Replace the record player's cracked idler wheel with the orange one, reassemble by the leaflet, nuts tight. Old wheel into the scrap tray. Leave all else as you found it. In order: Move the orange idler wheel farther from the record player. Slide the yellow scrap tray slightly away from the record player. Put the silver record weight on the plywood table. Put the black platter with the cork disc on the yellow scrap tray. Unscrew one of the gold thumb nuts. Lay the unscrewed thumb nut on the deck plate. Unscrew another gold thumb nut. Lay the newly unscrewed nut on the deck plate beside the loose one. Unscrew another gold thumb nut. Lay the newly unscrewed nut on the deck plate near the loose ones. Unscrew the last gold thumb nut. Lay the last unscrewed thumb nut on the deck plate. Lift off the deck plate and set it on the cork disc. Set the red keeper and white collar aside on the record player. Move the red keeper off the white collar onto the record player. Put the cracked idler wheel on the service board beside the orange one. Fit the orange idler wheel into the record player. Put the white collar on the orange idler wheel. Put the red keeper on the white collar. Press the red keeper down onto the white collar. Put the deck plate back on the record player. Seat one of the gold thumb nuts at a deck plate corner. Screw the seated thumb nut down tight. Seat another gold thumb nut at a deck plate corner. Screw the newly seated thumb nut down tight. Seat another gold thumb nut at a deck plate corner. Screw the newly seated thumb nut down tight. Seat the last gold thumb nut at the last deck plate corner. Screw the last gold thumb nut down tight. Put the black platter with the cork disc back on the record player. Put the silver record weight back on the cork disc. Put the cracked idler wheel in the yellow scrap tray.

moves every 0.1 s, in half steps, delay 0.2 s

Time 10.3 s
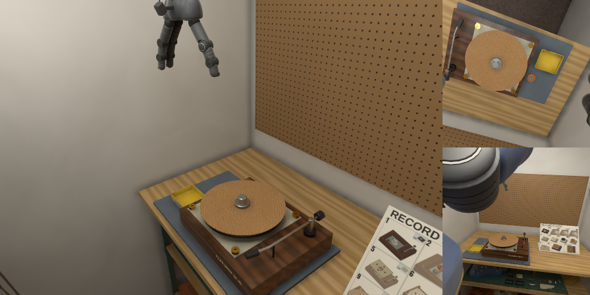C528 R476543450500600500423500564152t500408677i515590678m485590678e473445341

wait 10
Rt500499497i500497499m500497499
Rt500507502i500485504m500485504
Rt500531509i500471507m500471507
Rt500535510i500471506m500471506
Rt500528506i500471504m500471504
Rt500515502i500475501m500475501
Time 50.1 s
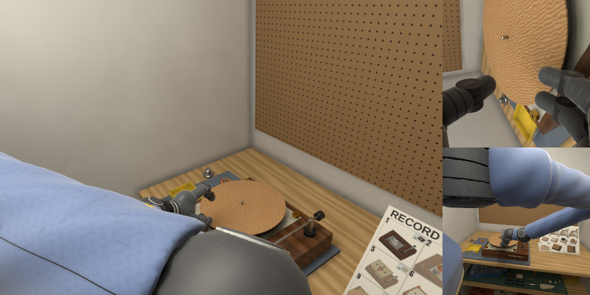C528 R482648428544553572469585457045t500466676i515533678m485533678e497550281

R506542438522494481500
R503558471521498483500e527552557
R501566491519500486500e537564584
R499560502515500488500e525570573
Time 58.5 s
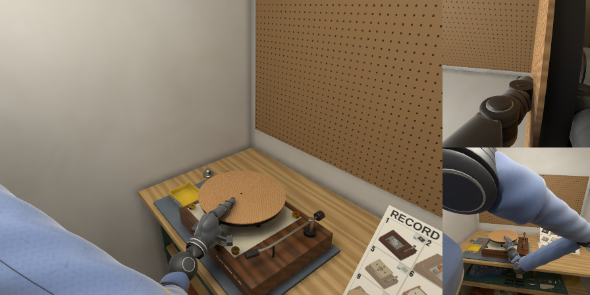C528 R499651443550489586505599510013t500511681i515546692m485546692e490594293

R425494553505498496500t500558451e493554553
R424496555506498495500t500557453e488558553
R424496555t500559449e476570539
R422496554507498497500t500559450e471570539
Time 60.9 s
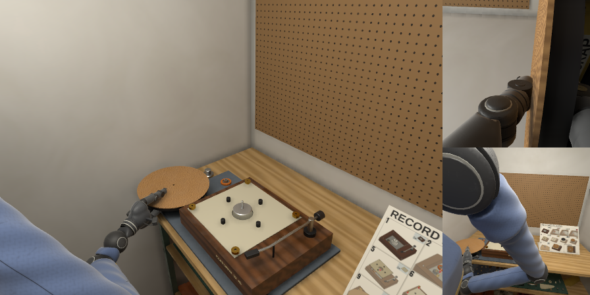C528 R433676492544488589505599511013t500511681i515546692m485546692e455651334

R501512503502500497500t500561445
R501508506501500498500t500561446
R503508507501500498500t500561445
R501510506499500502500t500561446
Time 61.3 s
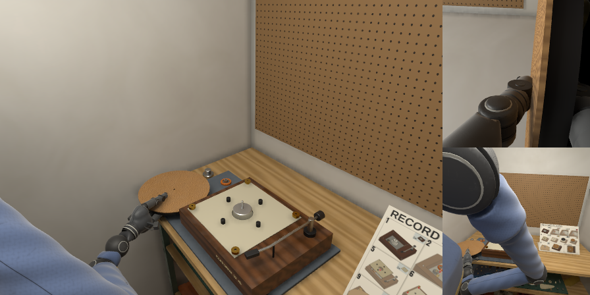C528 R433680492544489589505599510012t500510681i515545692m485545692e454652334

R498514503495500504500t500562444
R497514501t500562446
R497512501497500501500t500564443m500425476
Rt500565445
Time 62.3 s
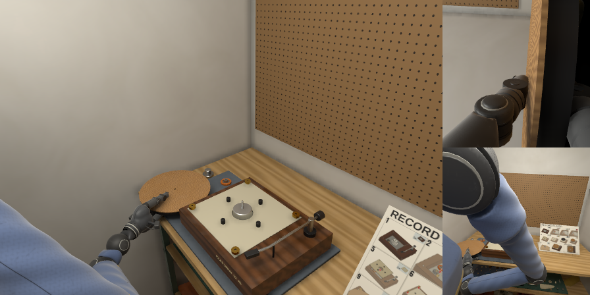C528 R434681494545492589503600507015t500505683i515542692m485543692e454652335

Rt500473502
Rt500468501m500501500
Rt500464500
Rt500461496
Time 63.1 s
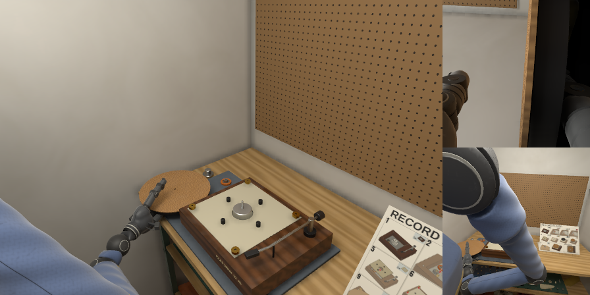C528 R433683494544493589503600507090t500427685i515540692m485539692e454653335

hold
R496502492493500503500t500499499
R490504483488500507500t500499500
R483504469489500505500t500491496
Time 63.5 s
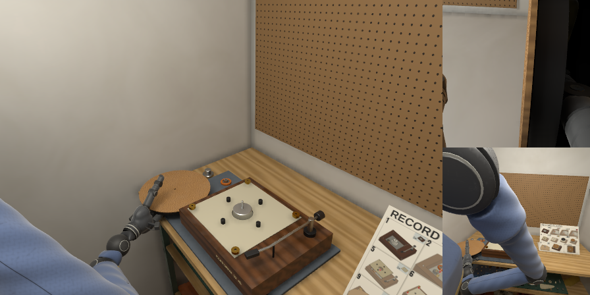C528 R433683493545493589503600506108t500409678i515540692m485539692e454653335

R476502457t500483491
R472500452t500482489e500498468
R473500450500500500500t500487491e499498470
R473500450t500492494e495500468
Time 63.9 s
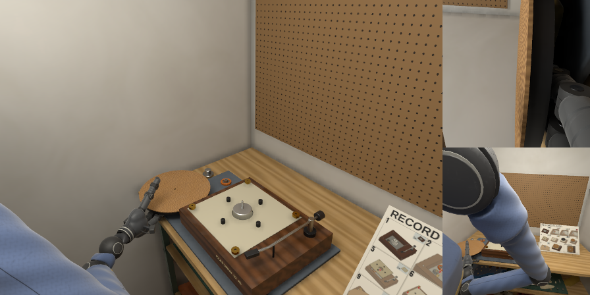C528 R430683486545500590500600500119t500397672i515540692m485539692e454652329

R473502450t500494496e494500467
R473502450t500495496
R473500450e482504456
R472496452t500499499e471508444
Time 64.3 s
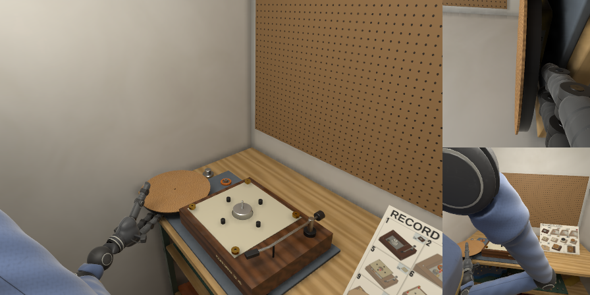C528 R425683475544501590499600500131t500385664i515540692m485539692e454651322

R474492453e475506444
R479466464
R487432479
R493408488
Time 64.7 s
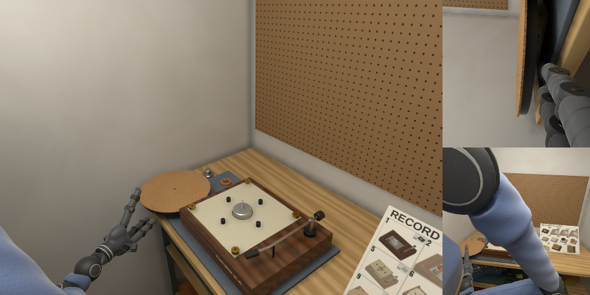C528 R419682465544501590499600499133t500383662i515540692m485539692e449652312

R492402490e496492466
R493414493e490498469
R493438493e500496486
R498466496
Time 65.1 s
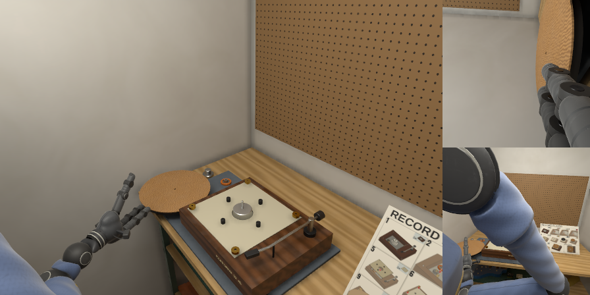C528 R418663462545501590499600499133t500383662i515540692m485538692e450650306

R498488499
R497498501
hold
R497500501500500500500
Rt500502502i500504500m500506500
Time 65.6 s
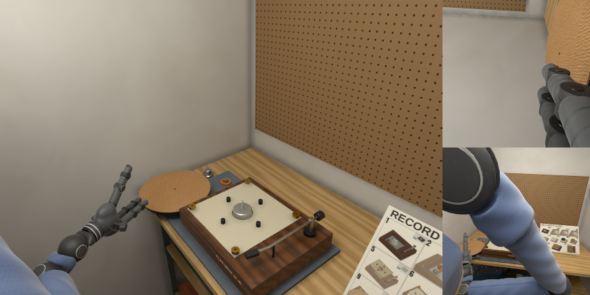C528 R418656462544500590500600500133t500383662i515540692m485538692e450650304

Rt500509506i500519498m500521498
Rt500517511i500530495m500531495
Rt500521512i500542488m500543488
Rt500516509m500531490
Ri500520492m500521492
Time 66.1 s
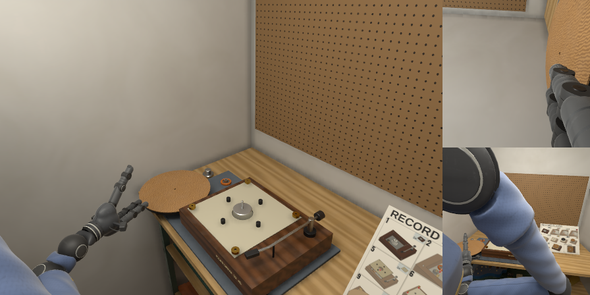C528 R418656462544500590499600500139t500392668i515553691m485554691e450650304

Ri500513494m500514494
Rm500508496
Rt500502500i500504497m500503497
R514500490494502505500t500510500i500492499m500492499
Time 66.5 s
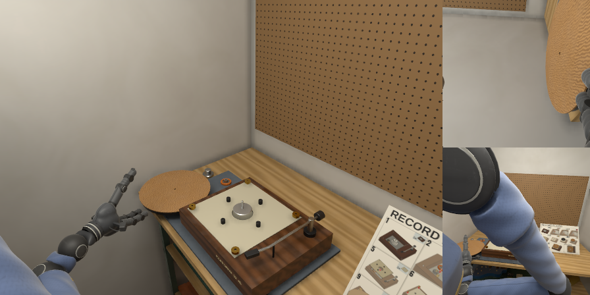C528 R418656462544500590499600500152t500407677i515585681m485585681e450650304

R537500477484506513500t500512499i500490499m500490499
R554498467477508520500t500511499i500490499m500490499
R558498464474508524500t500509499i500490499m500490499e547452474
R561496464474508524500t500507500i500489500m500489500e552446480
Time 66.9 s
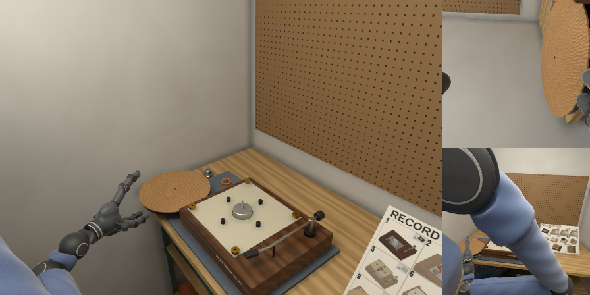C528 R422656460546507588495600495142t500417677i515581679m485581679e452647302

R562496465473508523500t500506500i500488500m500488500e555440484
R561498467473508523500t500506500i500488500m500488500e558432482
R561496467473508523500t500507500i500488500m500488500e567418480
R552498470477508520500t500508500i500488500m500488500e568412481
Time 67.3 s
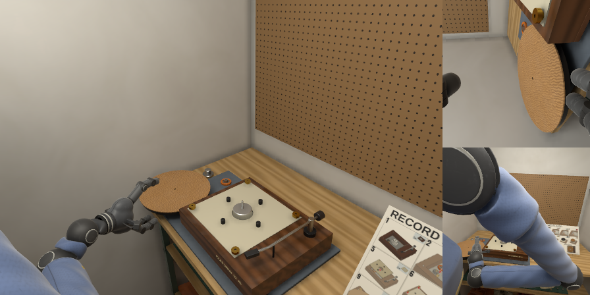C528 R435656452548532582477595477119t500427677i515568678m485568678e463636297

R543496476480506515500t500508500i500488500m500488500
R535496480484504513500t500509500i500488500m500488500
R530498484487504513500t500509500i500488500m500488500
R521500487488502511500t500509500i500488500m500488500
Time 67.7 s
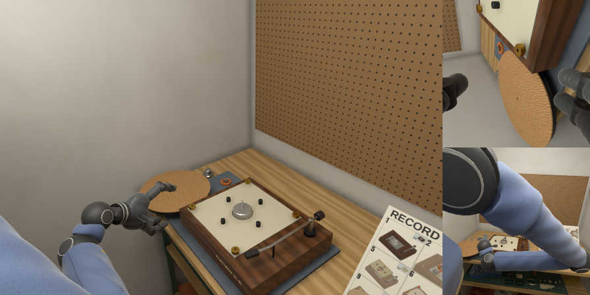C528 R447656445546551572463585463096t500435677i515554678m485554678e476619293

R513500487489502509500t500509500i500488500m500488500
R507500490492500509500t500510500i500488500m500488500
R507500490493500507500t500512500i500488500m500488500e543402493
R508504488493500507500t500512500i500489500m500489500e543406505
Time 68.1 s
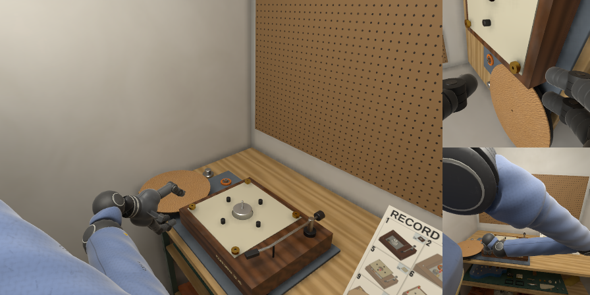C528 R454656442545561566455579458071t500446677i515540678m485540678e486600290

R508506488492500509500t500512500i500495500m500495500e537418513
R512506486490500510500t500512500i500496500m500496500e530430516
R516506484489500509500t500512500e529438525
R520506482488502511500t500503499i500496499m500496499e528446534
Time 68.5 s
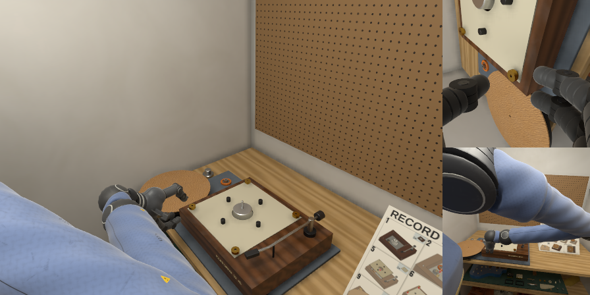C528 R457655440543565562451575455045t500460677i515527678m485527678e494584291

R523506484488502511500t500513495i500488496m500488496e522454535
R524506482485502512500t500503499i500498499m500498499e520466531
R524504482485502512500t500513497i500493498m500493498e515472527
R536504479480504515500t500495502i500506502m500506502e515468527
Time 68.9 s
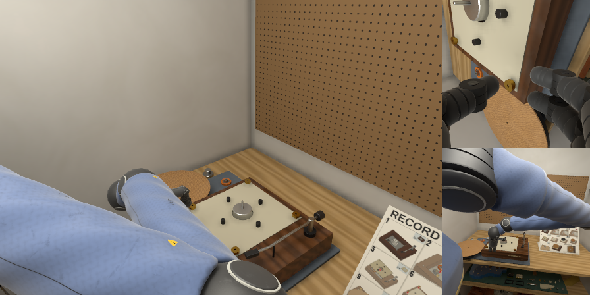C528 R462655437540571558446569452029t500471675i515523677m485522677e499573296

R551504472474508521500t500497502m500506502e516462526
R561502467470510523500e515462517
R562502465470508523500i500503501m500503501e510464510
R562502465470508523500e509468511
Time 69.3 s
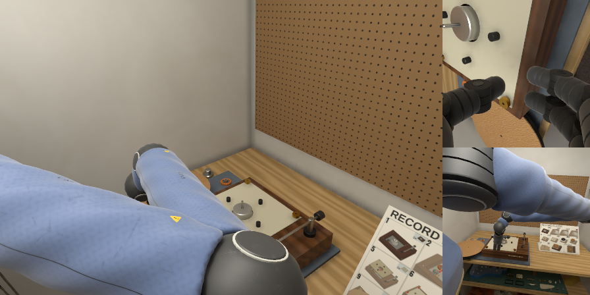C528 R470656432534582547438557446026t500474675i515522677m485523677e501566299

R562500465469510525500e512468515
R561500467469510525500e511472522
R563500468470508523500e512470525
R560504468471508524500e512466535
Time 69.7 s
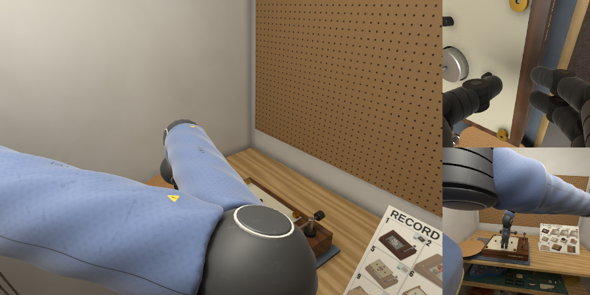C528 R485656424521594528427534441030t500473676i515525678m485525678e503559300

R557508469471508524500e515460539
R543512476478506519500e512470542
R526514486485504512500e509480533
R513518492491502506500e505492521
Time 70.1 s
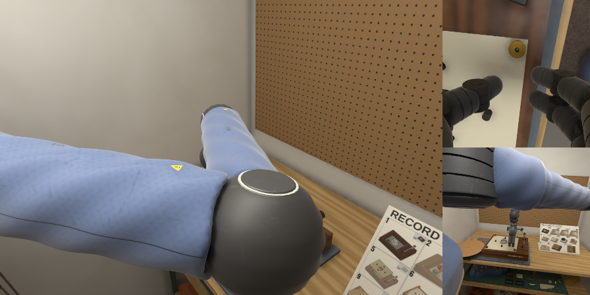C528 R498657416505600507419509442030t500473676i515525678m485526678e505552306

R506520495e503492509
R501522496
R499520497
R498522499
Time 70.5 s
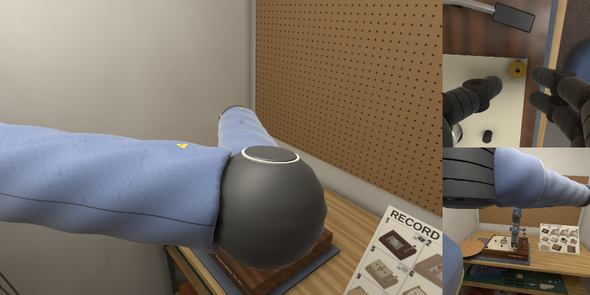C528 R502661414499600500418499443030t500473676i515525678m485526678e507549310

R497522501
R496522499
R496520499
R497514498
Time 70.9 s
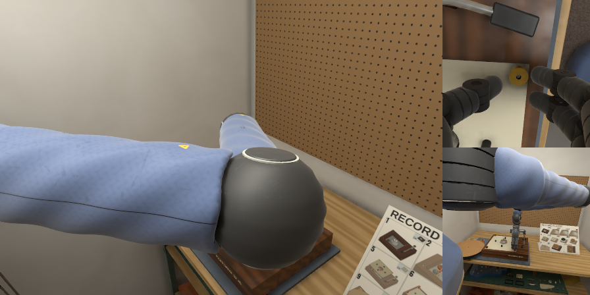C528 R503666413499600500418499443030t500473676i515525678m485526678e507550311

hold
R497500501
hold
hold
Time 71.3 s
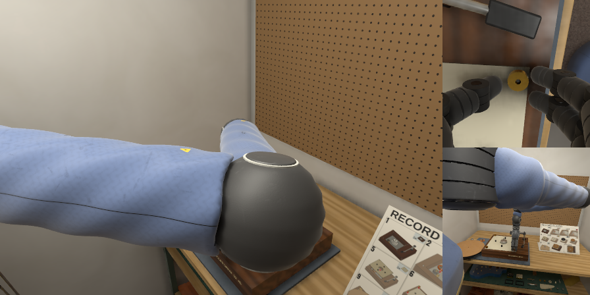C528 R503669413499600500418499443030t500473676i515525678m485526678e507551311

R498502499
R499506497
R499510497
R497510498
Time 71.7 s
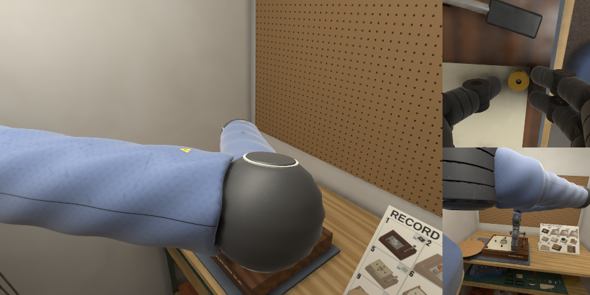C528 R503669413499600500418500443030t500473676i515525678m485526678e507551311

R497508498
R498506499
R498506499
R497506501
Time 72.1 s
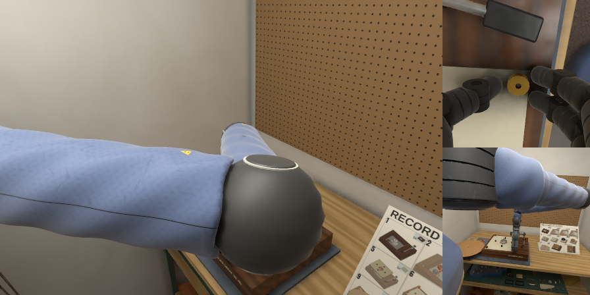C528 R503671413499600500418500443030t500473676i515525678m485526678e507552311

R497506501
R496500499
Rt500499501
hold
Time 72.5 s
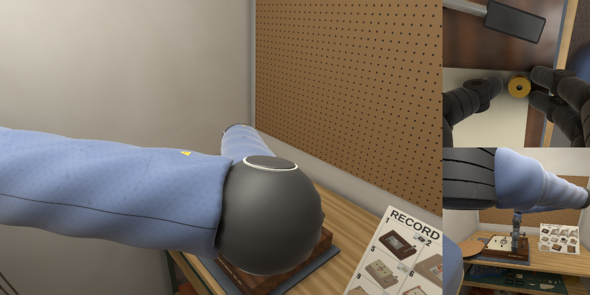C528 R503672413500600500418500443029t500474676i515525678m485526678e507553311

hold
R497500501
hold
R497498483
R497494452498500499500
R478492465
R444494530
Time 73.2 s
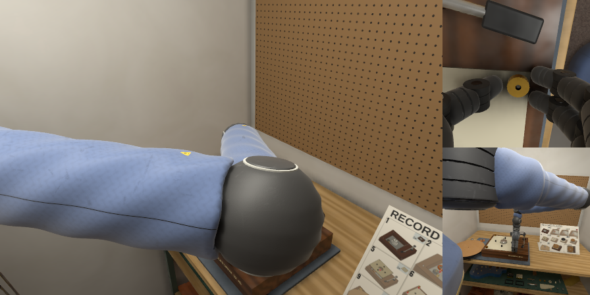C528 R503671412500600500418500443030t500473677i515525678m485526678e506552310

R453498577500500500500
R498504578t500509498
R552502523t500505499e504494522
R574498448t500502500
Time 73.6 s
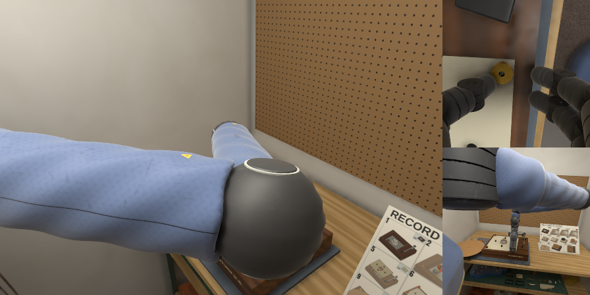C528 R496670415501600500418500443034t500469678i515525678m485526678e507553313

R547498413
R492500427t500499500i500494499
R445502485t500499500m500495499
R420500550
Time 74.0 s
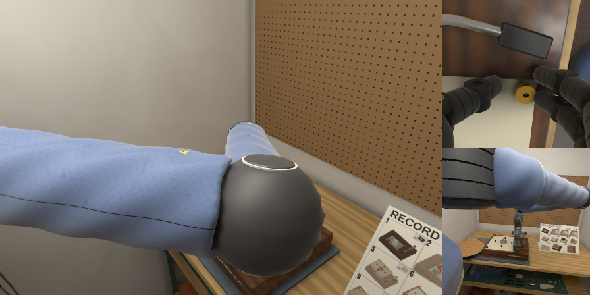C528 R507670409499600500418499443033t500474677i515527678m485530679e506552308

R446498579e518504580
R496504573t500508499
R554500520
R574498448
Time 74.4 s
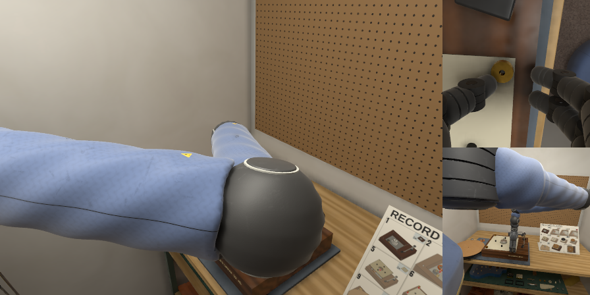C528 R496670415501600500418500443034t500469677i515525678m485526678e507553314

R548498414i500497499
R493498428
R444502483m500494499
R419500549m500499500e511508551
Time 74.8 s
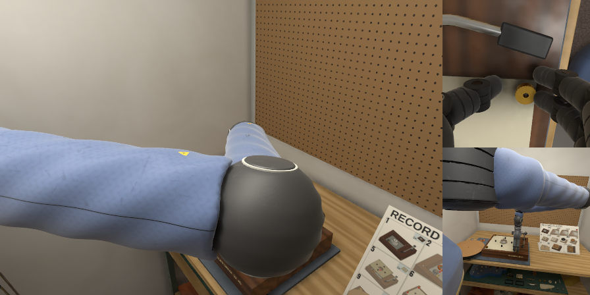C528 R507670409499600500418499443033t500473677i515527678m485530679e506552308

R447498578t500499500e517508582
R499504572t500508498e514504575
R553502519
R574500448t500501500
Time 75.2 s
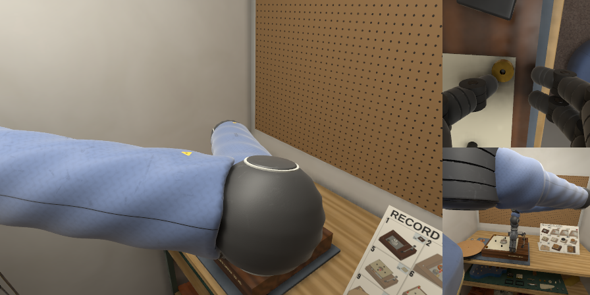C528 R496670415501600500418501443033t500470677i515526678m485525678e507553314

R547498413
R490500428i500494499
R444502483i500498500m500494499
R420500550m500498500e512506554
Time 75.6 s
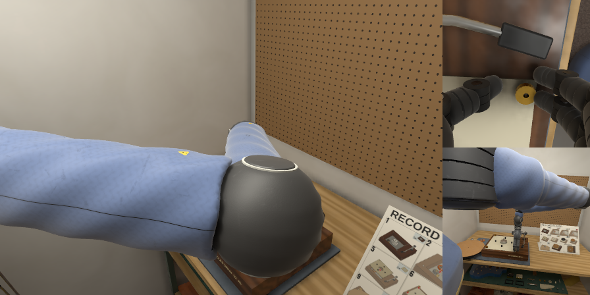C528 R507670409499600500418499443033t500473677i515527678m485530679e506552308

R448498580
R499504572t500508498
R554502517
R572498447
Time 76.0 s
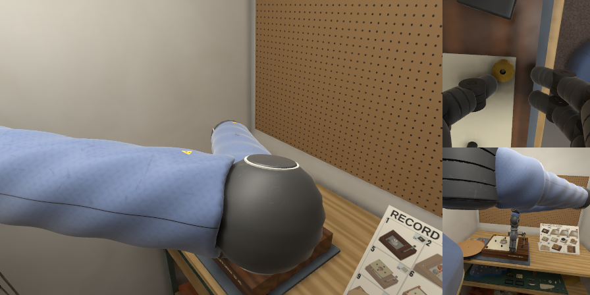C528 R496670415501600500418501443033t500470678i515525678m485525678e507552314

R546498415
R492498429m500498499
R445500485m500495498e497494483
R420498550
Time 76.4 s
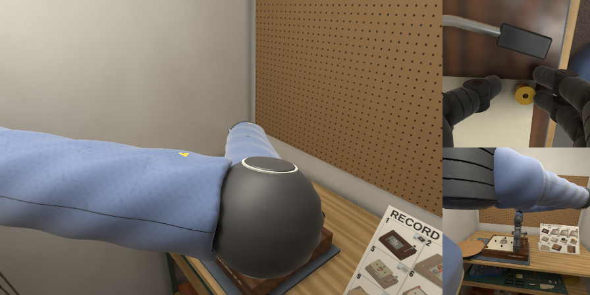C528 R507670409499600500418499443033t500473676i515527679m485530679e506552308

R448498580
R500506570
R554502517
R572498447
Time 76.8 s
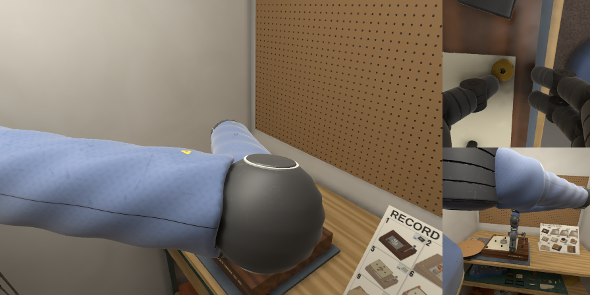C528 R496669415501600500418501443032t500471677i515525678m485525678e507552314

R546498415
R492500429m500499500e485486429
R444504483m500496500
R420498547m500499500
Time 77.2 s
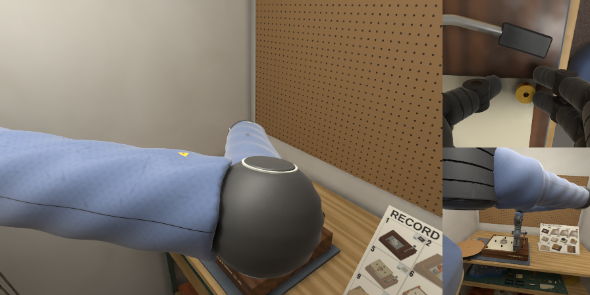C528 R507669409499600500418499443032t500473676i515527679m485529678e506552308

R447498578
R499506572
R553502522
R574498448
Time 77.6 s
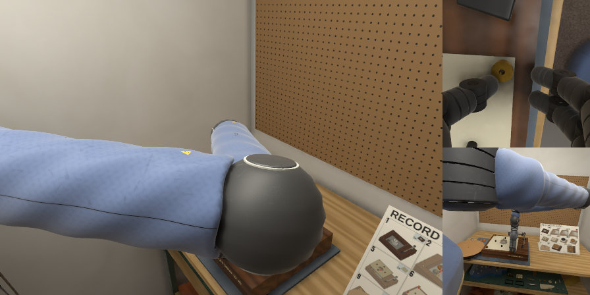C528 R496669415501600500418501443032t500471677i515525678m485525678e507552313

R547498413i500497499
R490500428i500494498m500499500e484490431
R444502483i500499499m500495499e496498485
R421500548m500499500e511506551
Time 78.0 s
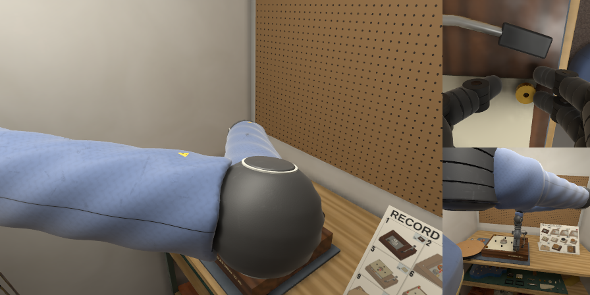C528 R507669409499600500418499443033t500473676i515527678m485530678e506552308

R447500578e517512582
R500506570e514510572
R553502519t500502500e503498517
R574498448e490490447
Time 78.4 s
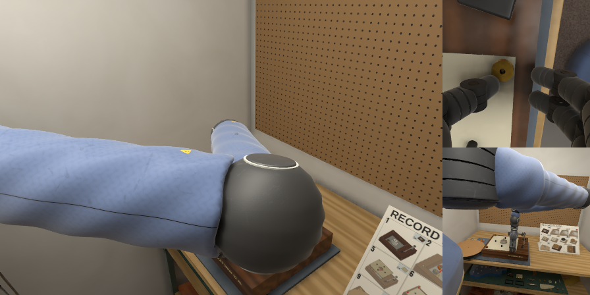C528 R496669415501600500418501443032t500471677i515526678m485526678e507552314

R547498413i500497500e482492416
R492500427i500494500e483496428
R444504483i500498500m500495499e496504485
R420500550m500498500e511510551
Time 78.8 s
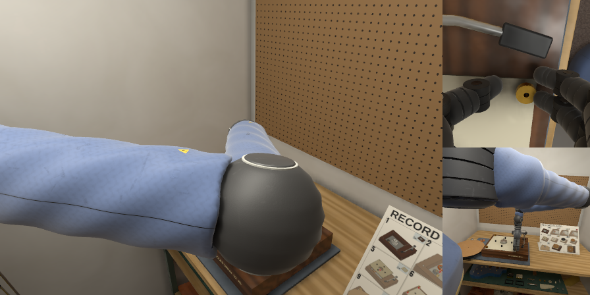C528 R507669409499600500418499443033t500473676i515527678m485530679e506551308

R432500568e516506569
R455506537e509506547
R487500508e502504508
hold
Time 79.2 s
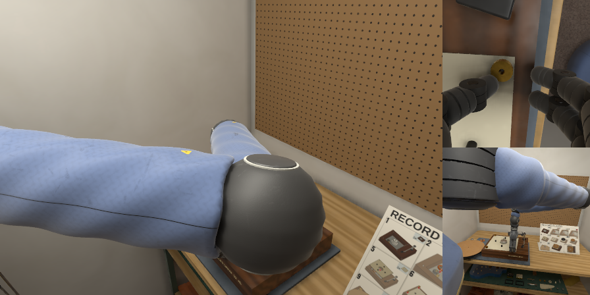C528 R495669414501600500418501443032t500471677i515525678m485526678e507552313

hold
R526500522
R555500533
R571500485
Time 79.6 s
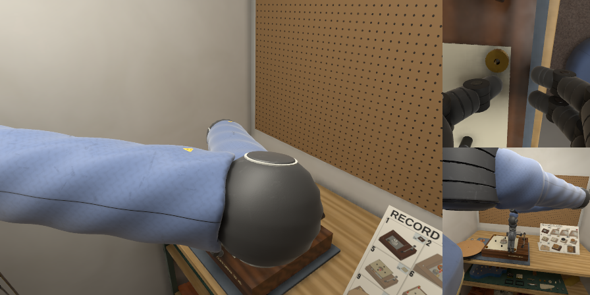C528 R494669415500600500418500443030t500473677i515525678m485525678e507553314

R565500426
R522500414e483486418
R468502447
R429500519
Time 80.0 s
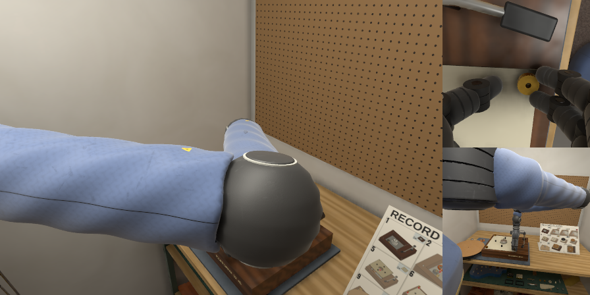C528 R507669412499600499418499443034t500473677i515528678m485531679e506552310

R426498570
R471500582
R528506551t500505499
R567500483t500501500e497488479
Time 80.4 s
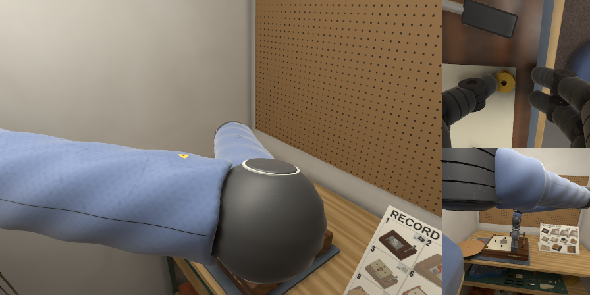C528 R497669413500600500418501443035t500469677i515526678m485526678e507552311

R565500428500502500500
R521500451501510498500
R473506501501520498500
R464508524501526498500m500494499
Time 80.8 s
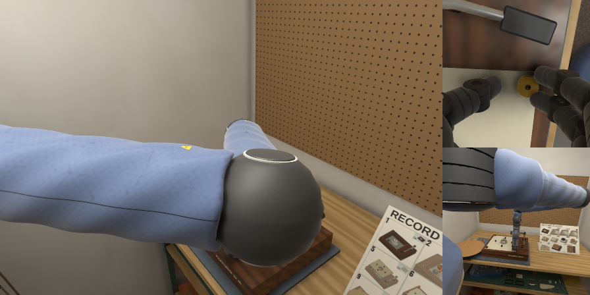C528 R507669412500600499417499444034t500473677i515527678m485532680e507551310

R483508510498526499500m500498499
R495504497500516500500
Rm500501500
hold
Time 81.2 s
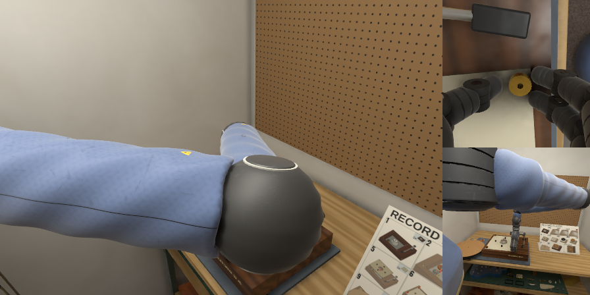C528 R503671413500600500409500458030t500473677i515526678m485525678e507553312

hold
Rt500505500i500496500m500496500
Ri500495500m500495500
Rt500505500m500495500
